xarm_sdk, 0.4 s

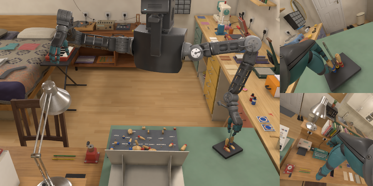R 479 -434 610, 0 0 -100, 100 0 0, 96, tips 15 -12 123, 21 106 124, 4 106 125, -13 107 122. L 237 536 117, 20 -7 -98, -81 -57 -12, 14, tips 15 -27 125, 15 -67 125, 6 -43 74, -10 -40 66. Base. Camera 1615 354 1186, -82 -25 -52, -29 96 0
right.set_servo_cartesian([478.8, -433.6, 609.9, 180.0, -0.1, 90.0])
right.set_gripper_position(850)
right.move_thumb(15.0, -12.1, 123.1)
right.move_index(21.1, 105.7, 124.2)
right.move_middle(4.0, 106.3, 125.3)
right.move_ring(-12.5, 106.7, 121.6)
left.set_servo_cartesian([236.8, 535.6, 117.1, -172.7, -10.0, -56.1])
left.set_gripper_position(121)
left.move_thumb(15.0, -26.6, 124.5)
left.move_index(15.3, -67.2, 125.2)
left.move_middle(6.3, -43.4, 74.0)
left.move_ring(-9.9, -40.1, 66.0)
base.move(0.0, 0.0, 0.0)

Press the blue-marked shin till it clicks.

right.set_servo_cartesian([478.5, -434.1, 609.9, 180.0, -0.1, 90.0])
right.move_thumb(14.9, -12.0, 123.1)
left.set_servo_cartesian([236.0, 534.4, 115.7, -172.7, -10.1, -56.1])
left.move_thumb(15.3, -26.1, 124.5)
left.move_index(15.1, -68.0, 125.6)
left.move_middle(6.2, -43.4, 73.5)
left.move_ring(-9.9, -40.2, 65.4)
